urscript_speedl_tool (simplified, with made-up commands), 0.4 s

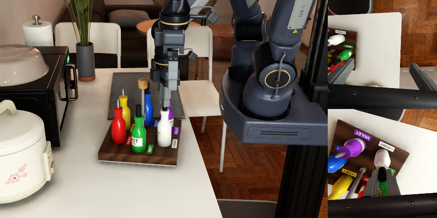R 14 547 1162, 0 100 0, 41 0 -91, 15. L 29 364 925, 0 100 0, -3 0 -100, 110. Base. Camera 1474, 1 44 90, 100 -2 0

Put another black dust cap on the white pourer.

right: speedl(in_tool([0.000, -0.001, 0.008, 0.00, 0.00, 0.00]), a=5)
right: rq_move(191)
left: speedl(in_tool([0.000, 0.000, 0.000, 0.00, 0.00, 0.00]), a=5)
left: rq_move(0)
set_base([0.000, 0.000, 0.000])
